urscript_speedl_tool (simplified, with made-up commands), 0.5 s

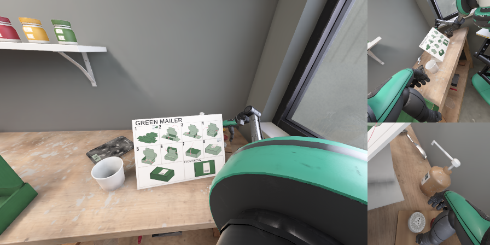R 266 449 617, -1 100 0, -77 0 64, 76, tips 15 1 125, 21 93 125, 4 93 125, -12 92 122, -27 92 108. L -537 193 -7, 15 99 6, -59 14 -80, 76, tips 15 -1 125, 21 -92 126, 4 -92 125, -13 -93 122, -28 -94 108. Base. Head -48 28. Camera 525, 2 50 87, 100 -4 0

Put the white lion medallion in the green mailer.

right: speedl(in_tool([0.001, 0.001, 0.041, 0.01, 0.00, -0.01]), a=5)
right: rq_move(75)
right: set_thumb([0.000, 0.008, 0.000])
right: set_index([0.000, -0.012, 0.000])
right: set_middle([0.000, -0.009, 0.000])
right: set_ring([0.000, -0.008, 0.000])
right: set_little([0.001, -0.015, 0.004])
left: speedl(in_tool([0.000, 0.000, 0.000, 0.00, 0.00, 0.00]), a=5)
left: rq_move(53)
left: set_thumb([0.000, 0.000, 0.000])
left: set_index([0.000, 0.000, 0.000])
left: set_middle([0.000, 0.000, 0.000])
left: set_ring([0.000, 0.000, 0.000])
left: set_little([0.000, 0.000, 0.000])
set_base([0.000, 0.000, 0.000])
set_head([0.00, 0.00])
